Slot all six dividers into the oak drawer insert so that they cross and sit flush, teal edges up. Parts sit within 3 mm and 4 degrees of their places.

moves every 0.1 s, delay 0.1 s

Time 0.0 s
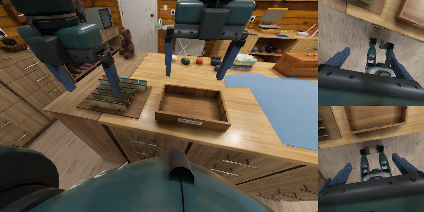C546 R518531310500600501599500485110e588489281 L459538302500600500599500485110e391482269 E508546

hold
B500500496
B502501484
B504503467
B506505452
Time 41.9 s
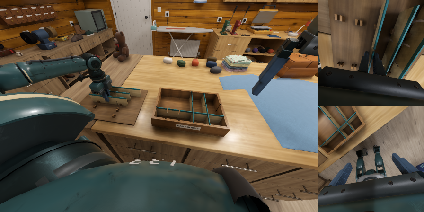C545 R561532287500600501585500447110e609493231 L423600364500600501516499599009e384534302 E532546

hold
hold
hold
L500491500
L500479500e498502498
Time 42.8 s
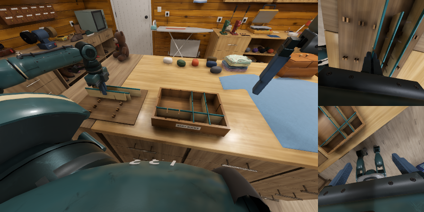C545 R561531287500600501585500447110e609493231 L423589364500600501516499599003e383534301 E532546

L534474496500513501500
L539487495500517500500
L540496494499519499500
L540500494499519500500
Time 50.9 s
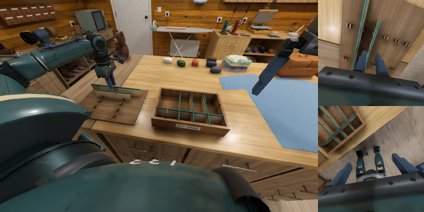C545 R561532287500600501585500447110e609493231 L429585375501600500489500401024e390535312 E532546

L493510501
hold
hold
L500507500
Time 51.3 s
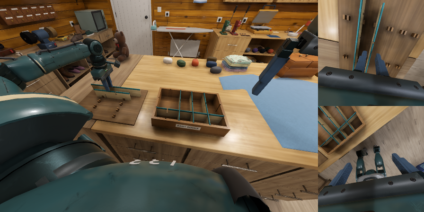C545 R561532287500600501585500447110e609493231 L424589376500600500485500401024e389535311 E532546

L500514500
L500519500
L500520500500500499494
L500519500
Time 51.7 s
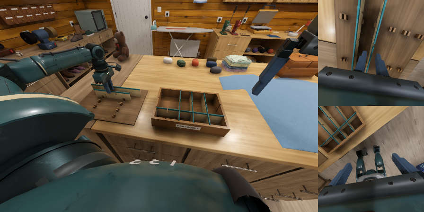C545 R561532287500600501585500447110e609493231 L424595376500600500485500401024e389536311 E532546

L500515499
L501508500
hold
hold
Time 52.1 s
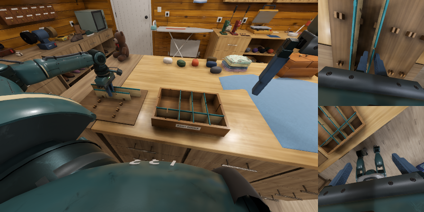C545 R561532287500600501585500447110e609493231 L424600376501600500485500401018e390536311 E532546

L500500500500500500482
hold
hold
hold
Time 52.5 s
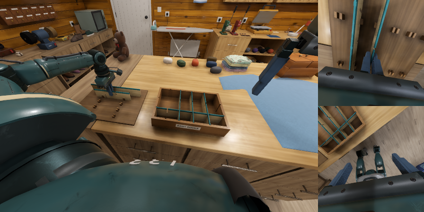C545 R561532287500600501585500447110e609493231 L424600376501600500485500401004e390536311 E532546

hold
hold
L500490500
L500479500
L500465500
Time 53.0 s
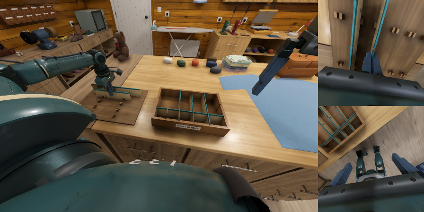C546 R561532287500600501585500447110e609493231 L424599376501600500485500401003e390536311 E532546

L501456500500499501500
L510454498500496501500
L520460495500492500500
L529474492500487500500
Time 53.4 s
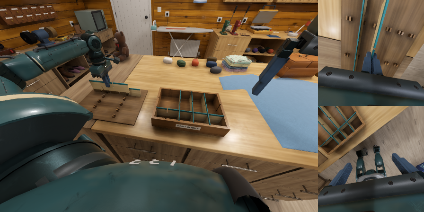C545 R561532287500600501585500447110e609493231 L426583376501600500487500401003e390535311 E532546

L532487491500483500500
Re500500500 L534496491500481500500e509497511
L534499491500481500500
L534499491500481500500
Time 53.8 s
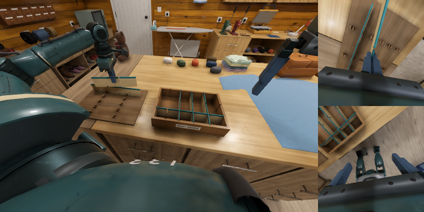C545 R561532287500600501585500447110e609493231 L439576372501600500509500400003e393535315 E532546

L533501491500481500500
L533501491500481500500
L533501491500481500500
L534500491500481500500
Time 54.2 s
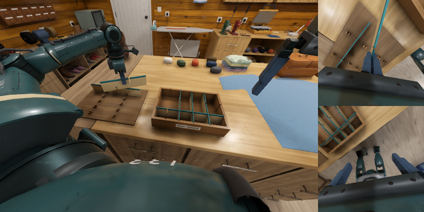C545 R561532287500600501585500447110e609493231 L453576369500600500536500407003e398535321 E532546

L534500491500480499500
L533500491500480499500
L533501491500481500500
L533501491500481500500
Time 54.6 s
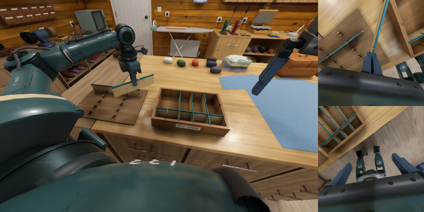C545 R561532287500600501585500447110e609493231 L467576365501600500560499420003e405535327 E532546

L534501491500481500500
L534500491500481499500e522498514
L533500491500481499500e523497513
L533500491500481499500e524498513
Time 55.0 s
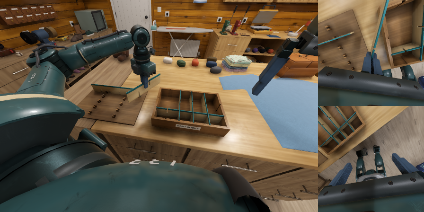C546 R561532287500600501585500447110e609493231 L481576361500600499579499439003e414535333 E532546

L533501491500481500500e526500513
L534502491500480500500e527500512
L534503491501481500500e527500510
L535506491501482499500e528502510
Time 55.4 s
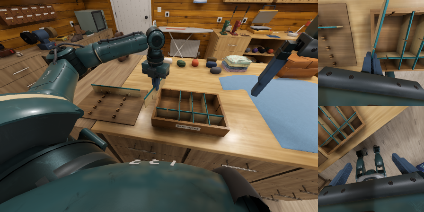C545 R561532287500600501585500447110e610494231 L495577358500600499593499463003e425535337 E532546

L534510491500485499500e528502508
L526514493500490499500
L515514496
L505510498500499500500
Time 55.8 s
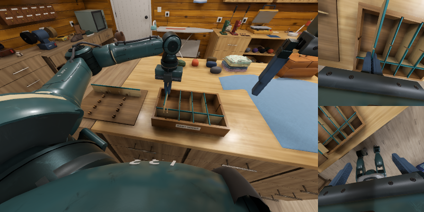C545 R561532287500600501585500447110e609493231 L508581355501600499599499484003e436536341 E532546

L501504500
hold
hold
L500501500502500499500
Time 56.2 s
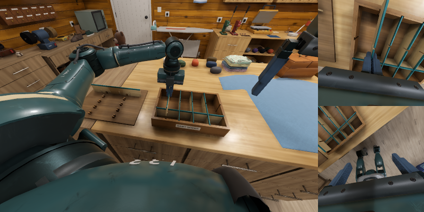C545 R561532287500600501585500447110e609493231 L510583354501600499599499485003e437537341 E532546

L500503499504500499500
L500505499
L500506499502500500500
L500507498
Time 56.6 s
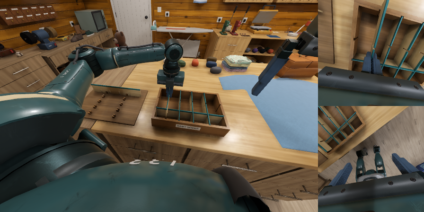C545 R561532287500600501585500447110e609493231 L510585354502600503599499485003e436537341 E532546

L499507497
L499507498
L500507500499500500500
L501509501498500500500
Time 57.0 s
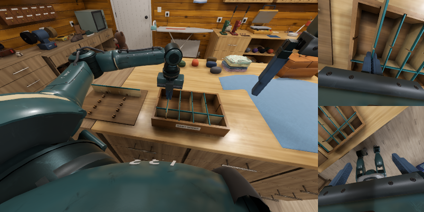C545 R561532287500600501585500447110e609493231 L509588353502600504599499485003e436538341 E532546

L500513501496500501500
L500516501496500501500
L500517501496500501500
L500518501
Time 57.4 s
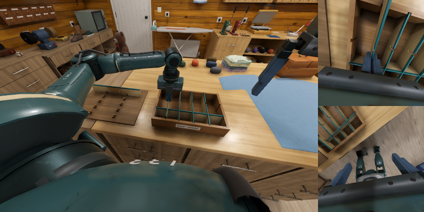C545 R561532287500600501585500447110e609493232 L510591354501600501599499485004e436540341 E532546

L500524501
L500527501
L500527500
L500522500
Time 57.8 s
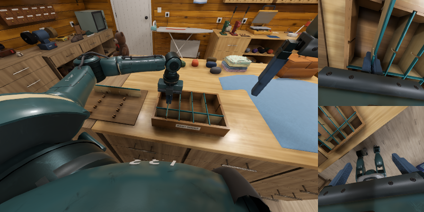C545 R561532287500600501585500447110e610493232 L510596354501600500599499485004e437542341 E532546

L500516500
hold
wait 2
L500506500
L500501500500500500500
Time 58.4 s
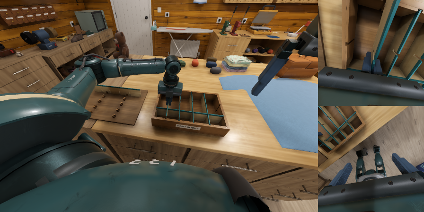C545 R561532287500600501585500447110e610493232 L510599354501600500599499485004e437544341 E532546

L500498499499500500500
L500495499497500501500
L499492498495500501500
L499491498494500501500
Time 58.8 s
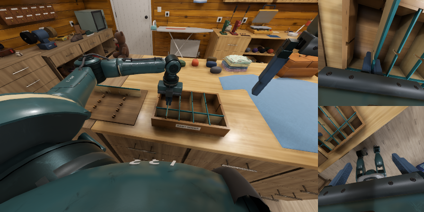C546 R561532287500600501585500447110e609493231 L510598354500600498599499485004e437543340 E532546

L499490498494500501500
L499490497494500501500
L499490497494500501500
L499491497495500501500
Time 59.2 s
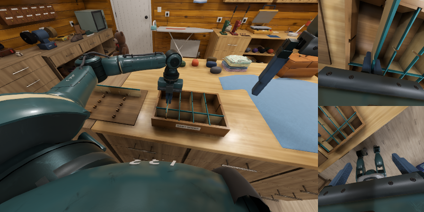C545 R561532287500600501585500447110e609493231 L509594353499599490599499485004e438542341 E532546

L500492498495500501500
L500494498496499501500e503495501
hold
L499499500
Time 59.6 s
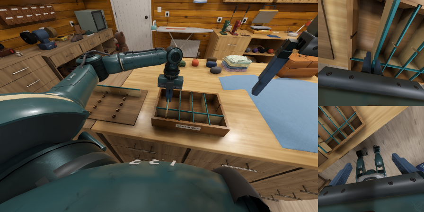C545 R561532287500600501585500447110e609493231 L509591352498598483599499485004e439541341 E532546

hold
hold
L501502500502501499500
L501504501504501499500
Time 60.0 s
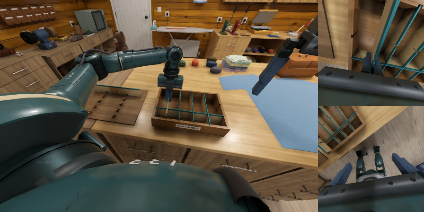C545 R561532287500600501585500447110e609493231 L509590352498598482599499486004e439540341 E532546

L500506500504500500500
L500506500503500500500
L500506498
L500505497
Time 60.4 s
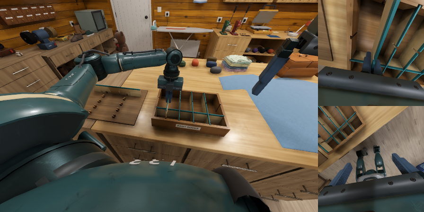C545 R561532287500600501585500447110e609493231 L509592352498599487599500485004e438541341 E532546

L500505497499500500500
L500505498
L500506499499500500500
L500507499498500500500
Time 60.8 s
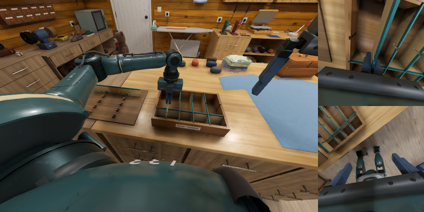C546 R561532287500600501585500447110e609493231 L509594351499599487599499485004e438542341 E532546

L500509499497500501500
L500510499497500501500
L500513500498500500500
L500515500498500500500
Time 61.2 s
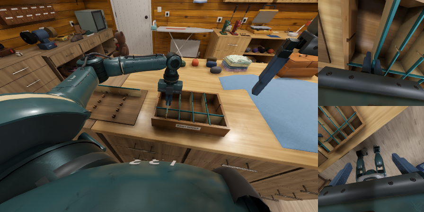C546 R561532287500600501585500447110e609493231 L509597351498599484599500485004e439543341 E532546

L500516500
L501516500
L501515500
L501513500
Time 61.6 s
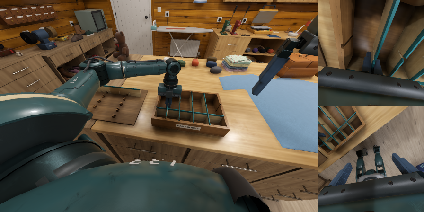C545 R561532287500600501585500447110e609493231 L509604351498598482599500485004e439546340 E532546

L500510499
L500507499
hold
L501501500
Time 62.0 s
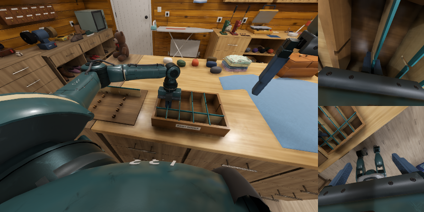C545 R561532287500600501585500447110e609493231 L509608351498598482599499485004e440548340 E532546

hold
hold
L501500500500500500513
hold
L500500500
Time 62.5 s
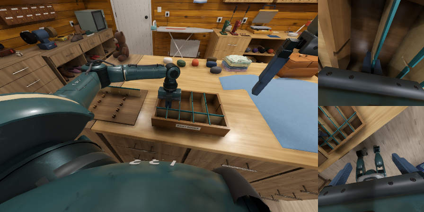C545 R561532287500600501585500447110e609493231 L509608351498598482599499485007e440548340 E532546

hold
L499495500500500500508
L500485500
L500472500e499486502
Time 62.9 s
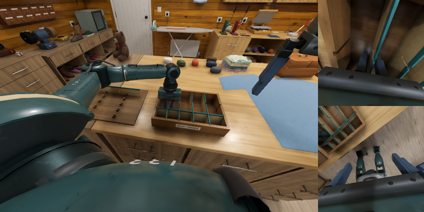C545 R561532287500600501585500447110e609493231 L509608351498598482599499485025e440548340 E532546

L500459500e498481502
L493455504500502500500e494480501
L482459509501506500500
L472470512501512501500
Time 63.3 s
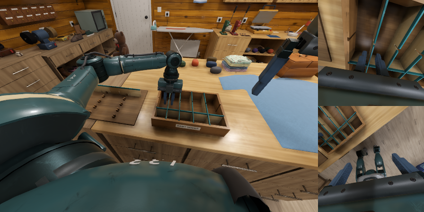C545 R561532287500600501585500447110e609493231 L508593352498598482599499484025e438542341 E532546

L467483514502516500500
L466493515502518500500
L466498515502519500500
L467499515501519500500
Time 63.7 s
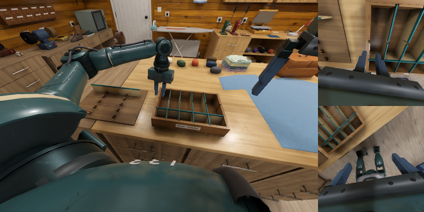C545 R561532287500600501585500447110e609493231 L496584357495599486593499464025e429538339 E532546

L467500515501519499500
L467500515502519499500
L467500515502519499500
L467500515501519499500
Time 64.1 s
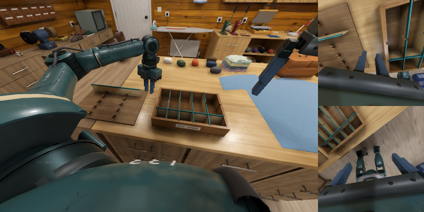C545 R561532287500600501585500447110e609493231 L482584363493599490580499440025e420538335 E532546

L467500515501519499500
L467500515501519499500
L467500515501519498500
L467500515501519498500
